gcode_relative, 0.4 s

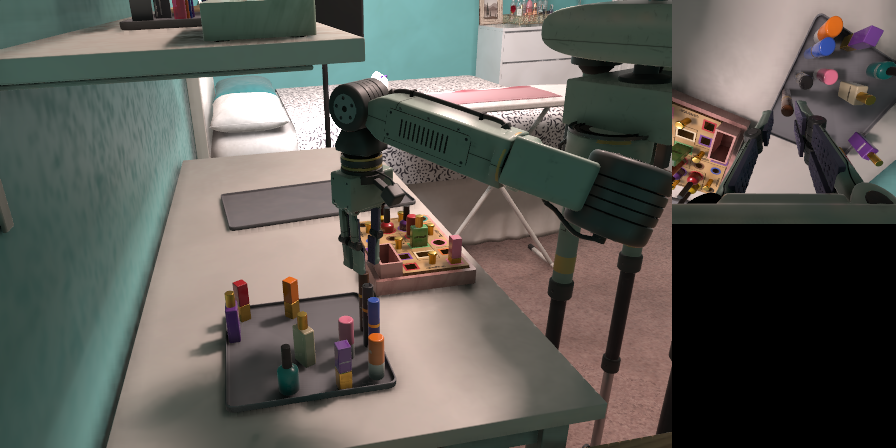R 645 -118 942, 0 0 -100, 99 10 -1, 27. Base. Camera 1073 562 1344, -45 -80 -39, -86 50 -4

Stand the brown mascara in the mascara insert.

G91 G1 X1.6 Y2.6 Z-0.1
